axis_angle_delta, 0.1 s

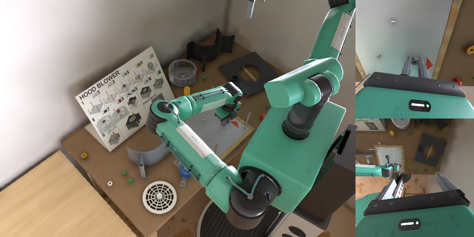R 392 -425 516, 0 0 -100, 0 -100 0, 110. L 343 -209 37, -1 0 -100, -33 -94 0, 18. Base. Camera 52 632 1277, 32 -48 -81, -83 -55 0

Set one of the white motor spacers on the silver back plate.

right position: 0.0 0.0 0.0
left position: 0.0 0.0 -0.4; rotation: -0.13 -0.55 -0.83 0.1; gripper: 0.0
base: 0.0 0.0 0.0
